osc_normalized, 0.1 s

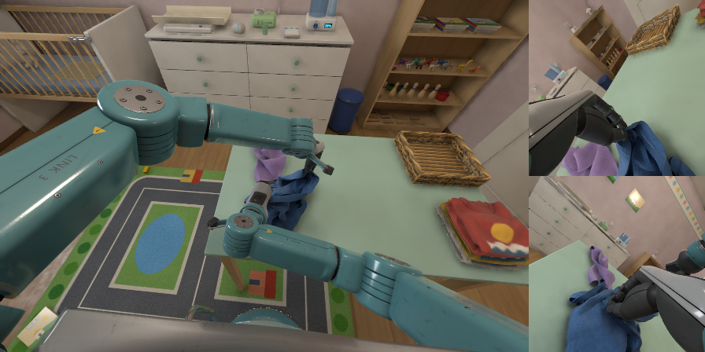R 458 38 838, 36 -9 -93, 89 -25 37, 0, tips 15 42 125, 20 50 125, 3 48 126. L 552 -98 895, 0 0 -100, -88 48 0, 0, tips 15 -39 125, 22 -53 126, 5 -50 125. Base. Camera 136 7 1376, 61 5 -79, 9 -100 0

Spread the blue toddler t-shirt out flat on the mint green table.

[0.006, 0.001, 0.000, 0.000, 0.000, 0.000, 1.00, 0.000, 0.000, 0.000, 0.000, 0.000, 0.000, 0.000, 0.000, 0.000, 0.000, 0.000, 0.000, 0.000, 0.000, 0.000, 1.00, 0.000, 0.000, 0.000, 0.000, 0.000, 0.000, 0.000, 0.000, 0.000, 0.000, 0.000, 0.000]
